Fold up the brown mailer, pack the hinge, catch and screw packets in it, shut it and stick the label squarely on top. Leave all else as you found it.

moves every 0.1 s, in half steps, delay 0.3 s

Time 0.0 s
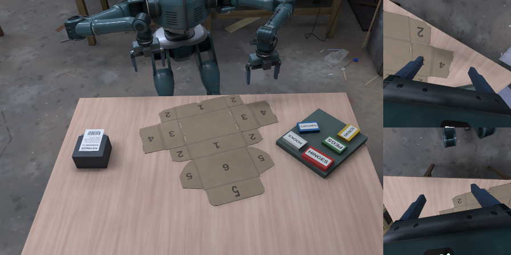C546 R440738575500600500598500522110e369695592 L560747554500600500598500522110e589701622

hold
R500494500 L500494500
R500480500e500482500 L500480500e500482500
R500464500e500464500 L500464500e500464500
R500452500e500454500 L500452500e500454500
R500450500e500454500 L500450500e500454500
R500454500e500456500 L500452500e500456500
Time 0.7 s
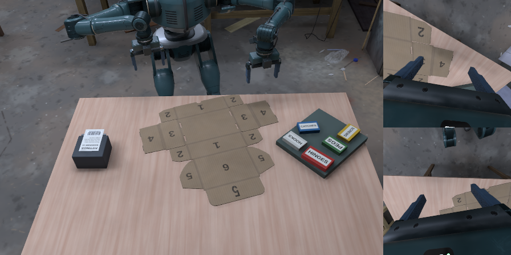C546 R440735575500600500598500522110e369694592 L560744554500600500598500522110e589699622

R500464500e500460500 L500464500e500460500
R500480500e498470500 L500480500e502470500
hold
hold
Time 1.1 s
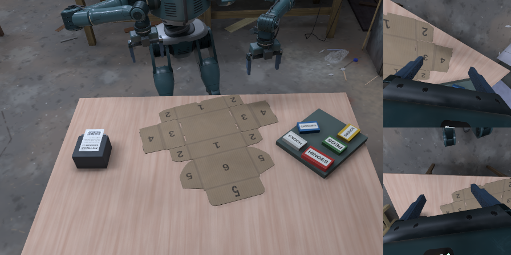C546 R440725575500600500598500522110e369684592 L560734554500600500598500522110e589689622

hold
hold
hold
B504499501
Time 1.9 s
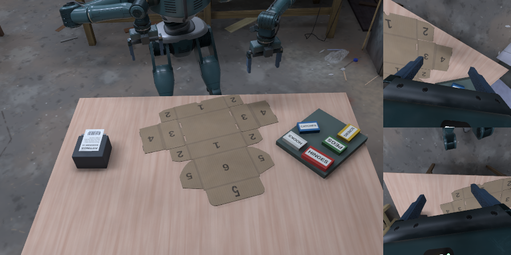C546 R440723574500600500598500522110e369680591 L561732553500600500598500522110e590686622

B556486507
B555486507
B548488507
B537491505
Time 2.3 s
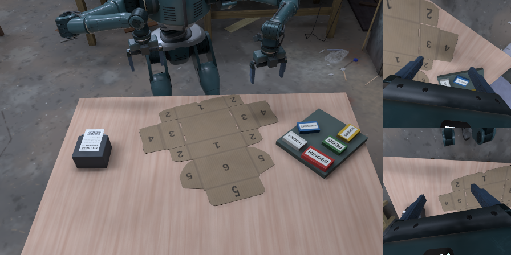C546 R441723553500600500597500523110e370680572 L562732534500600500597500524110e590686606

B523494503
B509497501
hold
hold
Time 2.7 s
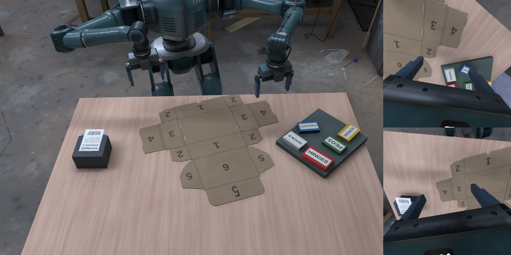C546 R443724531500600500597500525110e371680546 L564733515500600500597500525110e591686585

hold
hold
hold
hold
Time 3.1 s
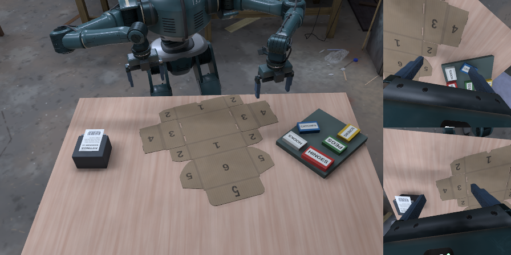C546 R443723532500600500597500525110e371680546 L564732515500600500597500525110e590686585

E503503
E517521
E540547
E559570
E562573
E546554
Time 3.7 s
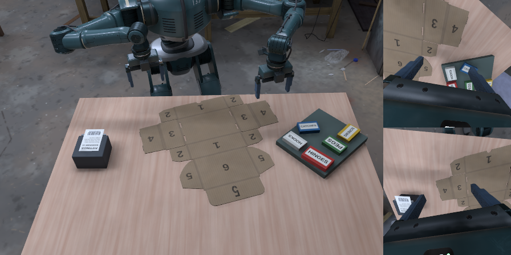C546 R443723531500600500597500525110e371680546 L564732515500600500597500525110e591686585

hold
hold
hold
hold
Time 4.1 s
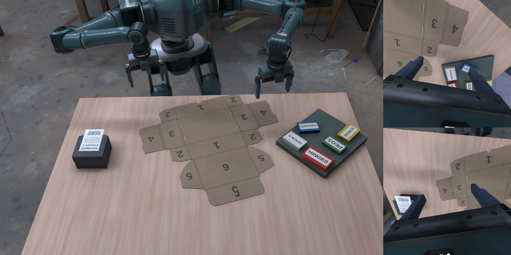C546 R443723531500600500597500525110e371680546 L564732515500600500597500525110e591686585

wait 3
R502500501
R507502504503502497500
R514504508506506493500
R522506510509512488500
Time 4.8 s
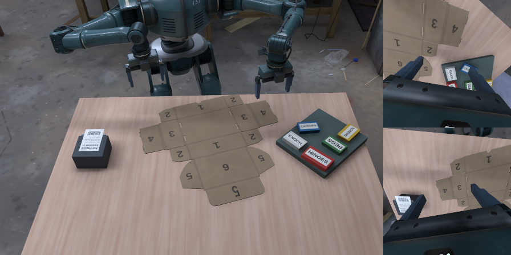C546 R443723531500600500597500525110e371680546 L564732515500600500597500525110e591686585

R533506515512516485500
R542506521518520480500e498504499
R549504525523524477500e498504499
R556500525527530474500e498506499
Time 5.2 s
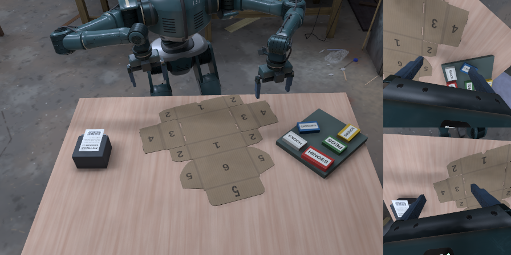C546 R446724533505600504598495521110e372681546 L564732515500600500597500525110e591686585

R565496527532536471500e503510497
R572488527539542471500e501514496
R576480524543546470500e501514496
R580472519549550469500e501516496
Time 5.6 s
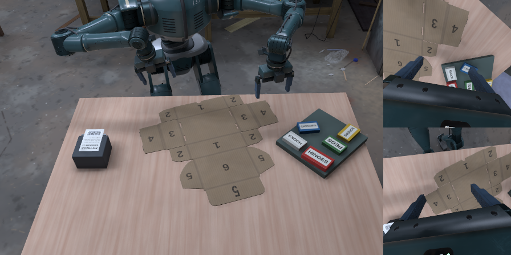C546 R456725538523596517597477500110e372682545 L564732515500600500597500525110e591686585

R582464511558556470500e501520496
R581456498566560470500e503516497
R579450483574564472500
R573446465579568473500
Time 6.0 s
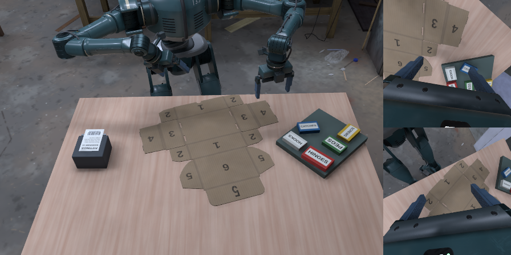C546 R472721543552579532583463459110e373685544 L564732515500600500597500525110e591685585

R564446444585570475500
R555450423591570474500e503520497 Le500500500
R544460404598572474500e503518497
R527478387602572475500
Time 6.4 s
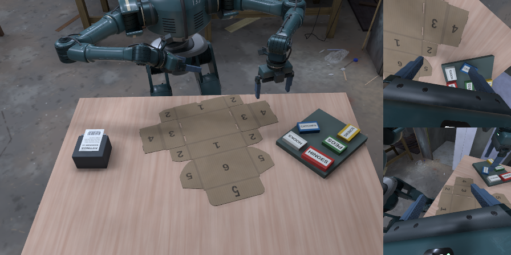C546 R491709538585542531539491408110e374690543 L564732515500600500597500525110e591686585

R509498372606572476500
R490518363606574474500
R472544361606576474500
R454570366606578474500
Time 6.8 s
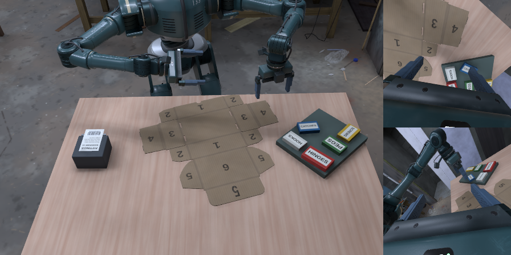C546 R499702519599514505497548413110e375694542 L564732515500600500597500525110e591686585

R435594376605580471500e504528501
R420614394598582472500e504526501
R407628414593584475500e504524501
R404626434587584477500e507518498
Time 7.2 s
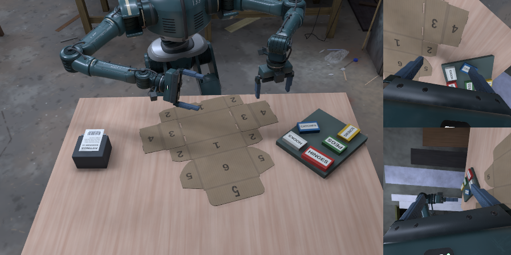C546 R493711490590510458481596482110e376699542 L564732515500600500597500525110e591686585

R408606447578584477500e517516492
R420582458570582479500e527510484
R433558472563578481500e530500481
R449544491558570482500
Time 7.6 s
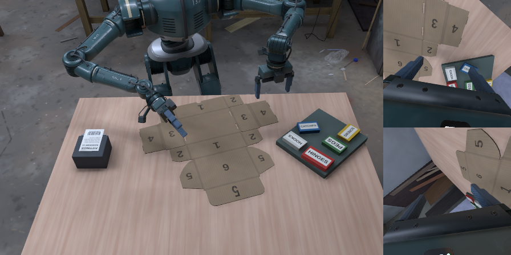C546 R474736471556537426513584552110e377704542 L564732515500600500597500525110e591686585

R461534506554564483500
R471526517551558486500
R481516524548550490500
R494506530544542491500e529486485
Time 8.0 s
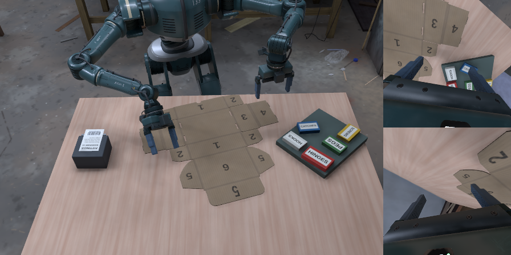C546 R459750465521567429560548564110e383705538 L564732515500600500597500525110e591686585

R502500533540536490500
R505494534537530491500
R505492534533526494500
R508490531528520495500
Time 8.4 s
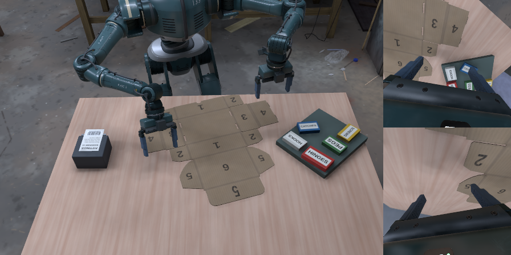C546 R455754470505588452586521547110e389704535 L564732515500600500597500525110e591686585

R509490529526516496500
R508490525521512497500
R506492518515510498500
R505494512509506498500
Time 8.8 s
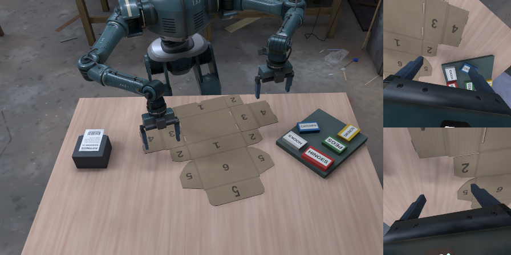C546 R457753478503597476595504531110e394702532 L564732515500600500597500525110e591686585

R502498507504504499500
R501500502502502501500
hold
hold
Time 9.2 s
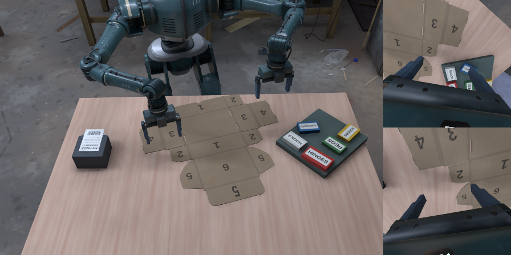C546 R458751481504599486597500525110e396702532 L564732515500600500597500525110e591686585

hold
L498502499
L493510494498502499500e497512495
Re498492499 L487520486497504497500e494530490
L482532481493506496500e491548485
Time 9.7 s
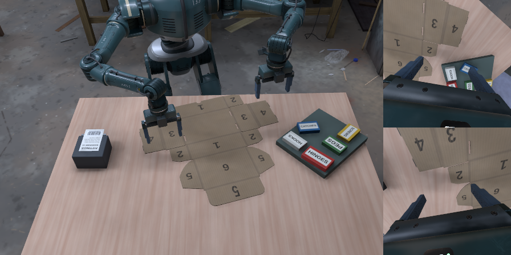C546 R458751481503599487597500524110e396702532 L564732515500600500597500525110e591686585

Re500500500 L479540478491506496500e487562486
L477546476488504497500e483572485
L481546477488500499500e482576491
L486546482490498499500e480578497
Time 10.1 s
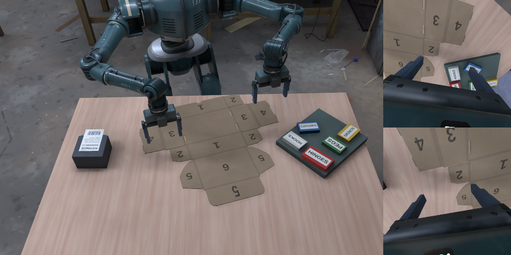C546 R458751481503599486597500524110e396701532 L561738512502600496597499522110e589691583

L493540486492496500500e481568501
L498532491494494500500e486552505
L501520496e493530504
L500508500498498499500e498512501
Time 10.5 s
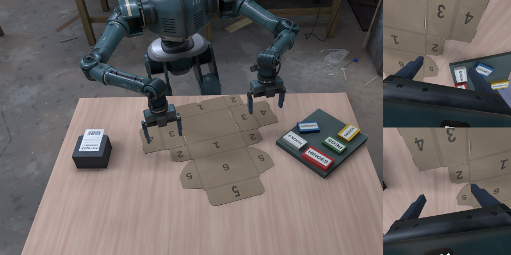C546 R458751481503599486597500525110e396701532 L558747508503599489598499522110e585707581

hold
L500500500
hold
R500500500500500500460 L500500500500500500460
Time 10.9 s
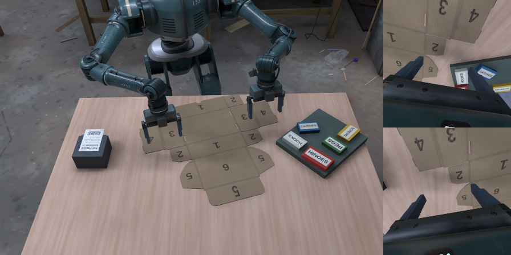C546 R458751481503599486597500525110e396702532 L558751507503599487597500525110e583715581

R500512500500500500460 L500512500500500500460
R498526499500498500460 L502526501500500500460
R498534499500498500460 L504536501500500500460
R499534498500500500460 L504536499500500500460
R498536499500500500460 L502538501500500500460
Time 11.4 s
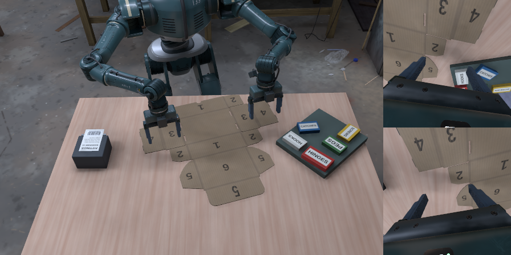C546 R458753481503599486597500525095e396702532 L558753507503599487597500525095e583715581

R498536499500500500460 L500536500500500500460
R498536499500500500460 L502536501500500500460
R500534500500500500460e501510502 L502536501500500500460
R500534500500500500460e502504501 L504536501500500500460
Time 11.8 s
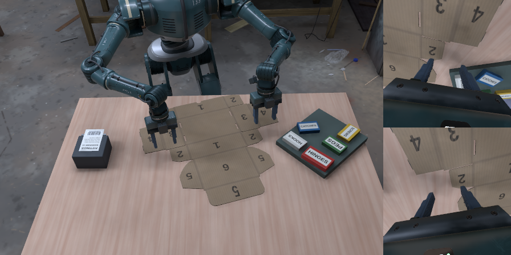C546 R458760481503599487597500525059e396705532 L558761507503599487597500525059e583719583

R499534498500500500464e501510502 L502536501500500500464
R499534498 L502536501
R498534499 L502536501
R500532500 L504532501
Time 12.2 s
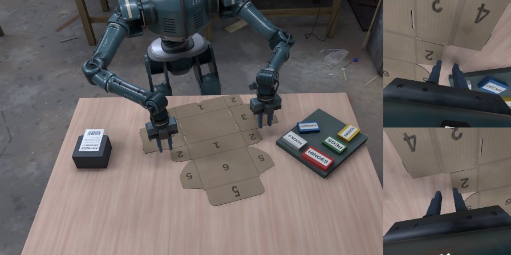C546 R457768481503599487597500525023e397708533 L559768507504599487597500525023e583722584

R500526500 L500526500
R500520500 L500520500
R500516500 L500516500
R500510500 L500510500
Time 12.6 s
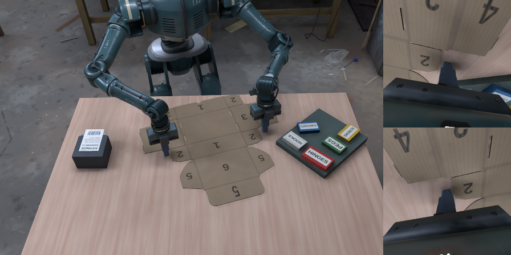C546 R457775481503599487597500525000e397711533 L559776507504599487597500525000e582725585

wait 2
R504504501 L496504499
R508500502 L494502498
R515500504 L486500496
R519498505 L480498497
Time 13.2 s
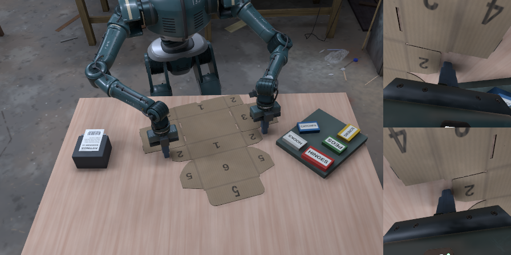C546 R457777481503599486597500525000e398712534 L559778507504599486597500525000e581726585

R512492503 L484492498
R508482502 L490482497
R512468503 L488470497
R515460504 L483460495
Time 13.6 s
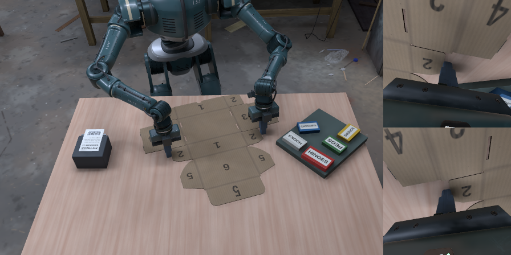C546 R459777481503599487597501525000e399713533 L557778507504599487597499525000e580726584

R523456506 L477456494
R523458508 L477460494
R498478499 L502478501
R469500492e473494507 L531498508
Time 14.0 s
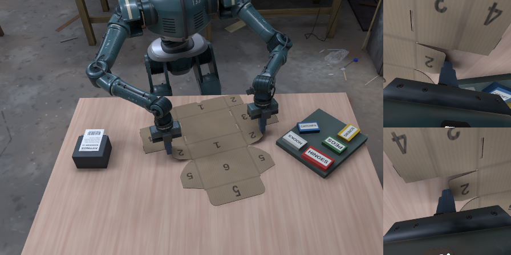C546 R461770482502599486597501525000e400710532 L556771507505599487597499525000e580723583

R467504491e476494506 L531504508
hold
L502500501
hold
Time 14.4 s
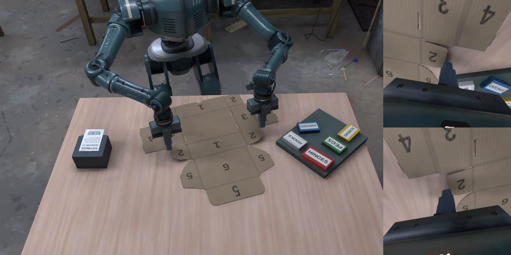C546 R458767481503599487597500525000e397708533 L558767507504599487597499525000e582722584

hold
hold
R502538501 L500538500
R506570502 L498568499
R512556503 L490554497
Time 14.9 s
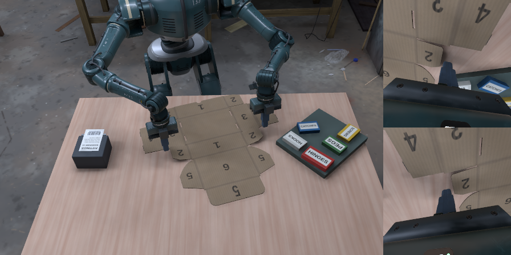C546 R458766481503599487597500525000e397708533 L559767507504599487597500525000e582722584

R519514505 L483514495
R519476505 L480476497
R519456505 L478454496e501480488
R527452507 L471448492e498478485
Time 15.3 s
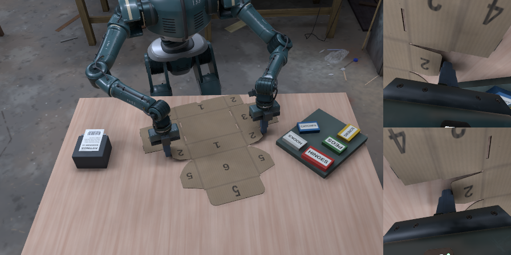C546 R459776481503599487597500525000e399712533 L558777507504599487597500525000e581726585

R534456511 L465456491499500502500e489484480
R540464513501500498500 L459464489e485486479
R544470514501500496500 L455470490499500504500e483490479
R546480512502500494500 L453480490498500506500
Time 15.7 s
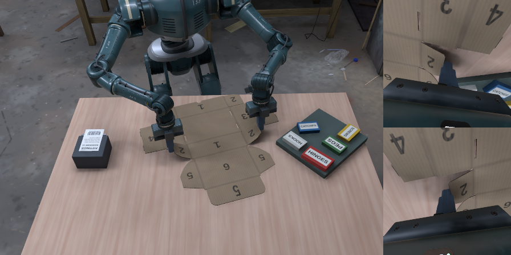C546 R463769482503599486597501525000e401710532 L554770506504599487597499525000e580723582

R546488512502500494500 L455488488498500506500
R539498510502500494500 L461498490498500506500
R533506509502500492500 L465508491498500508500
R534510511502500492500e515506500 L467514491498500508500
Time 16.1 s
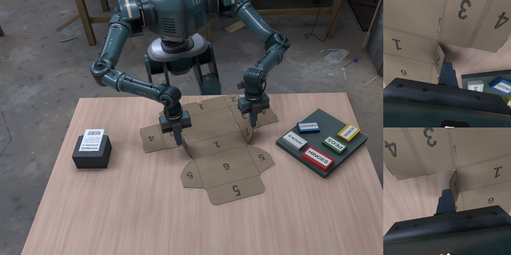C546 R472763485505599487597498525000e406708530 L545763504502599486597502525000e576721578

R538514512502500492500e519506499 L463516490498500508500
R537520510503500490500e516510500 L463520490497500510500
R533526509503500490500 L465526491497500510500
R527528507502500492500 L473528493498500506500
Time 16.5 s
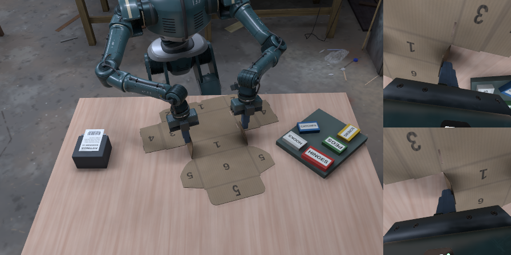C546 R480763487510599488597493525000e410709530 L537764502497599485597507525000e573722576

R523528506 L479528494499500504500
R517526505 L485528496
R512524503 L488524497
R508520502 L492520498
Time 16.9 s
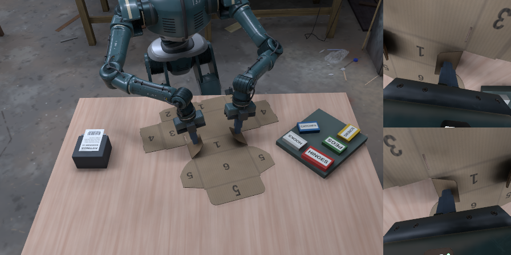C546 R487768489516598490596487525000e413712530 L530769500491598483596513525000e569725575

R504516501 L494516498
R502510501
hold
hold
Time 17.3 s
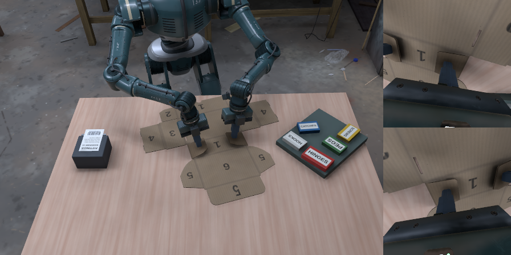C546 R490773489517598490596486525000e416714531 L527774500490598483596514525000e567728575

hold
R498454499501500502500 L500454500502500499500
R496408501503500505500 L503410503505500497500
R486392507503500505500 L511392513505502497500
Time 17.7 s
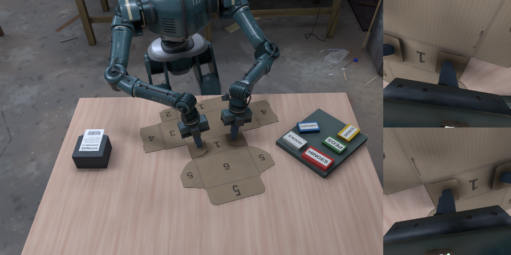C546 R490774489517598490596486525000e416715531 L527775499490598483596514525000e566728575

R467410514505498505500e471450492 L523410531505502495500
R438446525505498505500e440466501 L542448554507500496500
R409484538504500507500e414490513 L558486577507500496500
R400506544 L568506588507500498500
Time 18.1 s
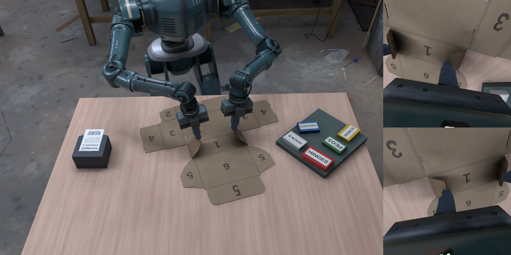C546 R489759490514599491596488525000e415708529 L528760501491599486596512525000e568722572

R396510541503500505500 L571512591507500498500e573508575
R393514530504500507500 L580516581507500498500
R390518517504500507500 L589520571507500498500
R389520506505500505500 L594520560507500498500
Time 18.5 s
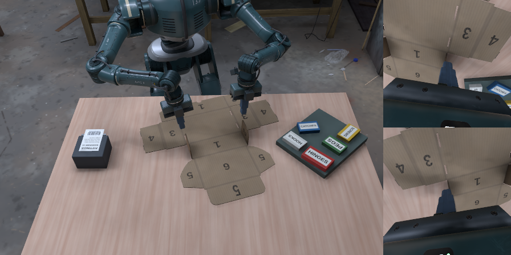C546 R472753497510599494596491525000e399704531 L539754515494599490596508525000e580722581

R389522498505500505500 L596522554505500495500
R392530495504500507500 L595528549505502495500
R404540496502498507500 L587540545507500496500
R436568498502498507500 L558570530507500498500
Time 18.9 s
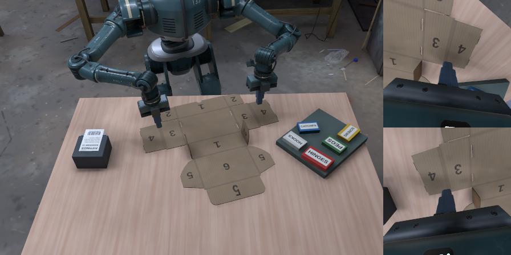C546 R449756502506600496597495525000e380705540 L557757531496600494597505526000e593721598

R471590499505500505500e498520506 L526592513507500498500
R494576498 L508576502
R500544500499500502500 L501542498
R499522502 L500522500
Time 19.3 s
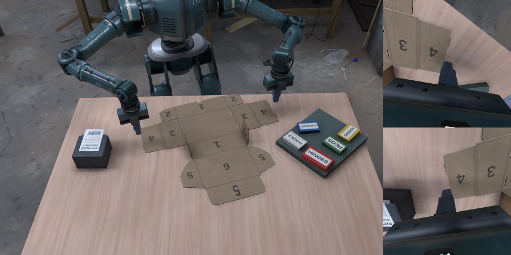C546 R429765502502600499597499526000e370706548 L575766540499600498597502525000e599721611

R500516500 L500516500
L500510500
hold
hold
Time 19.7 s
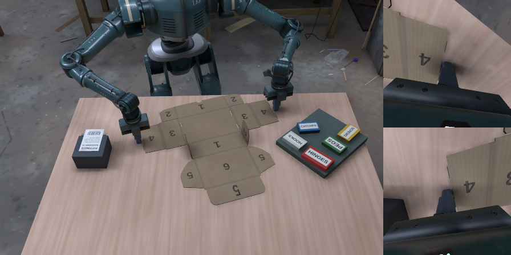C546 R428777502500600500597500526000e371709547 L576778541500600500597500525000e598724612

R503504503 L498506499
R507500506 L494500498
R513500507 L488500497
R515498506 L485498496
R512492503 L488492497
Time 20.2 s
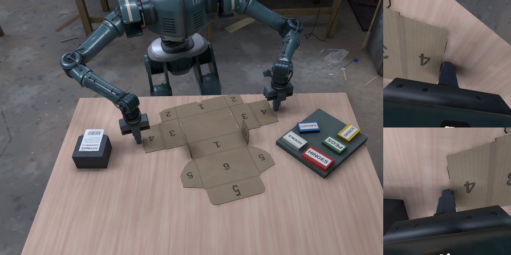C546 R428777502500600500597500526000e371709547 L576778541500600500597500525000e598724612

R508482502 L490482497
R512468503501500498500 L488470497
R517460505 L485460496499502502500
R525456507 L477454494e502482484
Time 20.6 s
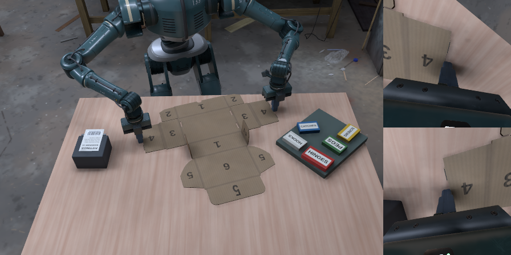C546 R429777503499600500597501525000e372709547 L574777540501600500597499525000e598725611

R531454508 L469454492
R537458510 L463460490
R537466510 L463468490
R527482507 L473482493
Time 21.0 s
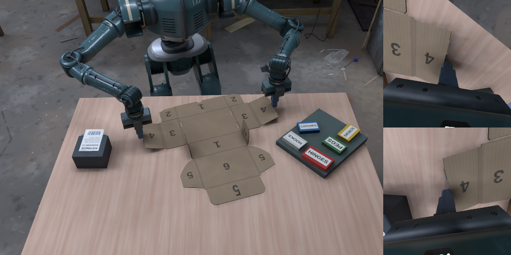C546 R431769503499600500597501525000e372707546 L573770540501600501597499525000e598722609

hold
hold
R508504502
R506504502 L496504499
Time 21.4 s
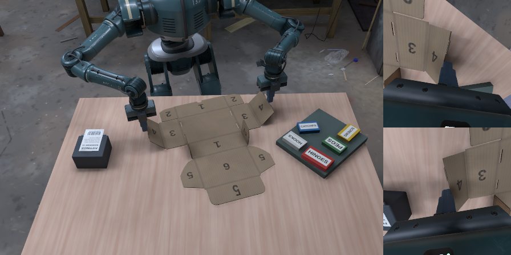C546 R436761504499600500597501525000e374705544 L567762538501600500597499525000e597720605

R492496500 L507498504
R480490505 L515492514
R496488538 L487488536
R522492574 L446492556
